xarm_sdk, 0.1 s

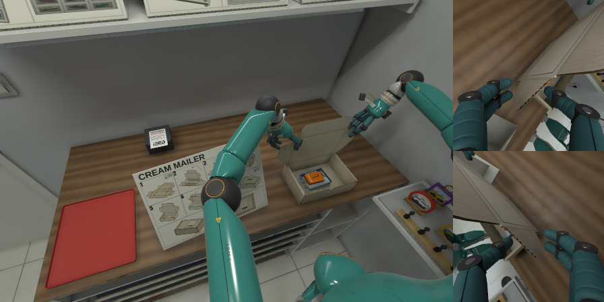R 567 -412 1035, 3 50 -87, 71 -62 -33, 50, tips 0 -34 146, 12 33 147, -12 33 147. L 572 -122 1032, -1 -49 -87, -74 -58 33, 51, tips 0 34 145, 12 -34 146, -12 -34 146. Base. Camera 142 257 1605, 62 -20 -76, -30 -95 1
right.set_servo_cartesian([566.9, -411.9, 1035.3, -159.1, -21.7, 41.0])
right.set_gripper_position(337)
right.move_thumb(0.0, -34.2, 145.5)
right.move_index(11.5, 32.9, 146.6)
right.move_middle(-11.5, 32.8, 146.6)
left.set_servo_cartesian([571.8, -121.7, 1031.7, 159.1, -20.9, -44.2])
left.set_gripper_position(343)
left.move_thumb(0.0, 34.3, 145.3)
left.move_index(11.5, -33.6, 146.4)
left.move_middle(-11.5, -33.7, 146.4)
base.move(0.0, 0.0, 0.0)

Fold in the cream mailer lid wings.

right.set_servo_cartesian([566.7, -404.0, 1021.3, -159.1, -20.6, 37.5])
right.set_gripper_position(340)
right.move_thumb(0.0, -34.0, 145.5)
right.move_index(11.5, 33.1, 146.6)
right.move_middle(-11.5, 33.1, 146.6)
left.set_servo_cartesian([570.4, -128.8, 1018.6, 158.7, -19.5, -40.6])
left.set_gripper_position(340)
left.move_thumb(0.0, 34.0, 145.2)
left.move_index(11.5, -33.9, 146.4)
left.move_middle(-11.5, -33.9, 146.4)
base.move(0.1, 0.1, 0.0)
